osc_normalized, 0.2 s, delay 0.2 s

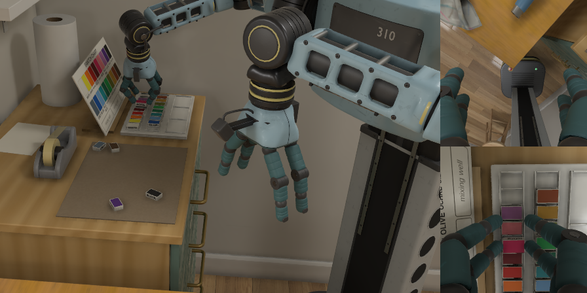R 238 -616 847, -19 -24 -95, -78 62 0, 25, tips 19 -20 131, 19 20 131, -19 21 131, -19 -21 131. L 431 93 1027, 0 0 -100, 0 -100 0, 112, tips 19 66 131, 19 -66 131, -19 -66 131, -19 66 131. Base. Camera 872 551 1446, -54 -68 -49, -80 59 6

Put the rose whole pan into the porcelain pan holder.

[0.008, 0.003, -0.028, 0.000, 0.000, 0.000, 0.56, 0.000, 0.000, 0.000, 0.000, 0.000, 0.000, 0.000, 0.000, 0.000, 0.000, 0.000, 0.000, 0.000, 0.000, 0.000, 0.000, 0.000, 0.000, -1.00, 0.000, 0.000, 0.000, 0.000, 0.000, 0.000, 0.000, 0.000, 0.000, 0.000, 0.000, 0.000, 0.000, 0.000, 0.000]
